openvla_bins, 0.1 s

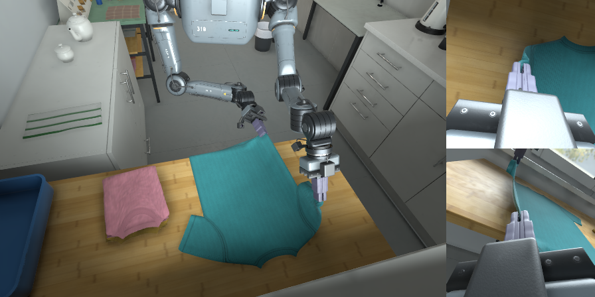R 152 -59 919, 28 75 -60, -75 -23 -63, 3. L 278 136 693, 14 95 29, -96 20 -19, 3. Base. Camera 1600, 3 -63 -77

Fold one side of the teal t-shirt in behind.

125 128 126 131 139 119 1 123 127 125 128 128 128 16 128 128 128
